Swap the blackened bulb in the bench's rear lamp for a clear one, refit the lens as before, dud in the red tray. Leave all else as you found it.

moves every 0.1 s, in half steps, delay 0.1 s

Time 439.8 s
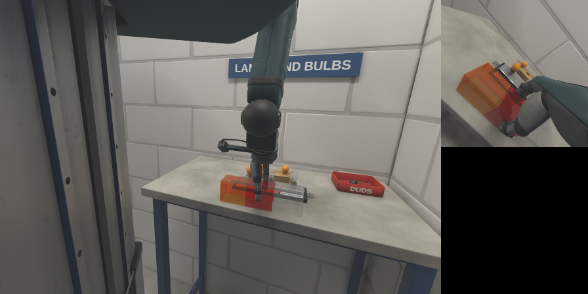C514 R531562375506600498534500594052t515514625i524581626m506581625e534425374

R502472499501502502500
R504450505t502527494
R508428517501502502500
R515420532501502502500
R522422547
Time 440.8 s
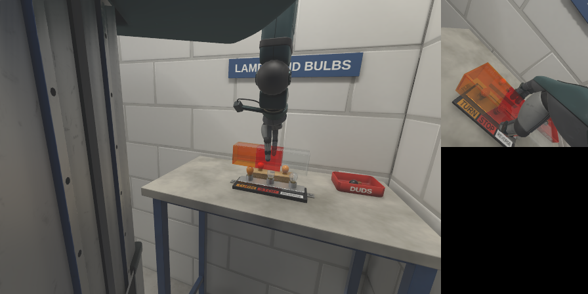C514 R541541395504600498537500593052t515514624i524580626m506580625e532399368

R516554526
R504560505
R500550497
R499532498
R500514500
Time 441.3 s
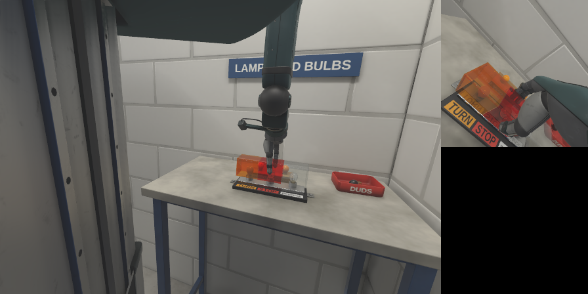C514 R545553400505600498537500593052t515514624i524580626m506580625e534412371

hold
hold
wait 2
R502506499t503540488i498479496m499480494
R502514499t504548482i498474494m499476492
R502518499t504549482m499475492
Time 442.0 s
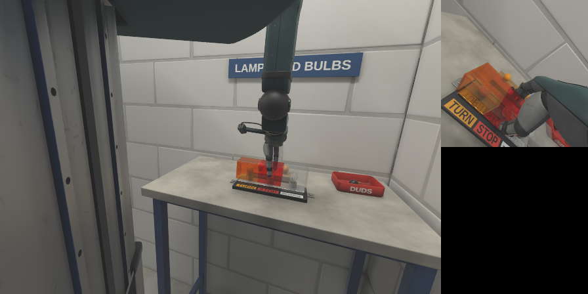C514 R545556400505600498537500593051t515514624i524580626m506580625e535414372

R499520498t505550480i497472493m500473491
R500522500
R500524500
R499530498
R499536498
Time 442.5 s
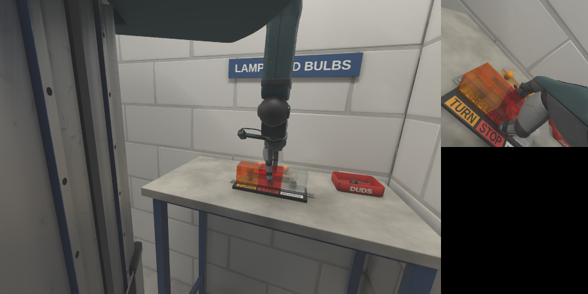C514 R545559401505600499537499593050t515514624i524579625m507580625e535418373

R500536497
R500536497497498500500
hold
hold
R499522496498500501500
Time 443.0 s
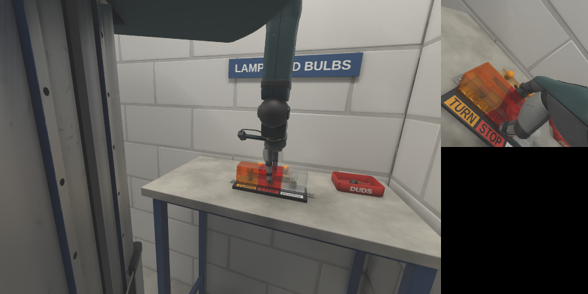C514 R545560401505600499536499593050t515513624i524578625m507578624e535419373

R499508496
R499498496
R499490496
R499490496
hold
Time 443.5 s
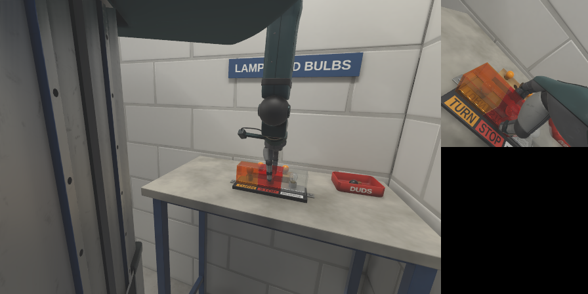C514 R545559401505600498536500593051t515514624i524579625m507579625e535418372

hold
R499494498t502528494i499486498m499486497
R499496498t500499500i500499500m500499500
Rt500498500i500502500m500502500
R500494497t500496500i500504500m500504500
R500480497t500489499i500510500m500510500
R499462498t500487500i500515500m500515500
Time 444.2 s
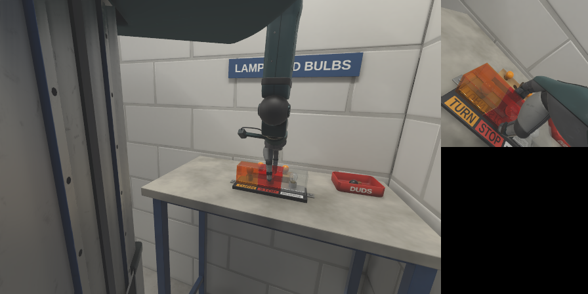C514 R545558401505600498536500593057t515511624i524582625m507582625e535417372

R499440498t500492500i500509500m500509500
R498424494t500499501i500501500m500501500
R493418478t500502500
R482424458
R475444443i500499500
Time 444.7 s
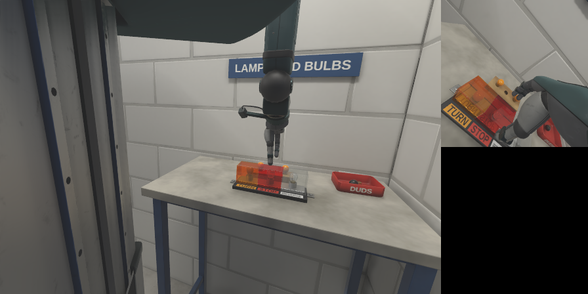C514 R544542399505600498536500593077t515501624i524593626m507592626e533401369

R473462437
R478476446
R483484462
R492492481
R498498494
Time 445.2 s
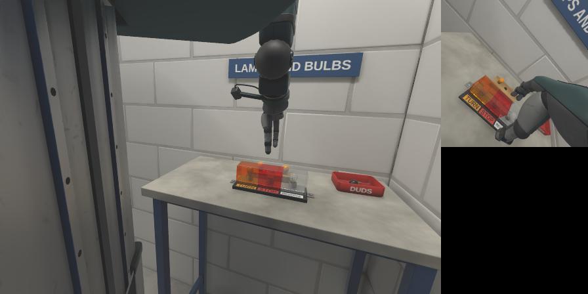C514 R538532385505600498536500593075t515502624i524592626m507592626e531391364

hold
hold
hold
hold
hold
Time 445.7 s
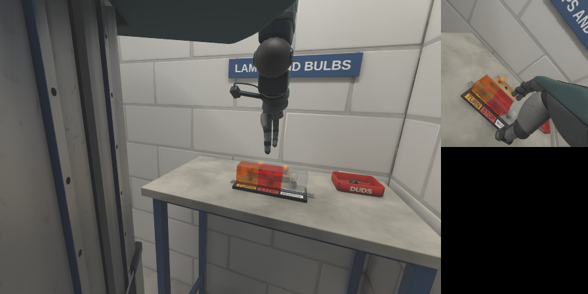C514 R538531384505600498536500593075t515502624i524592626m507592626e531391364

hold
hold
hold
hold
hold
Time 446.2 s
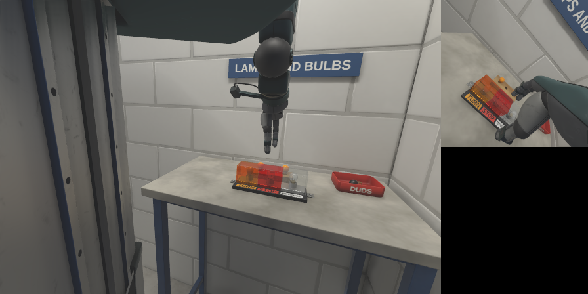C514 R538532384505600498536500593075t515502624i524592626m507592626e531391364

done
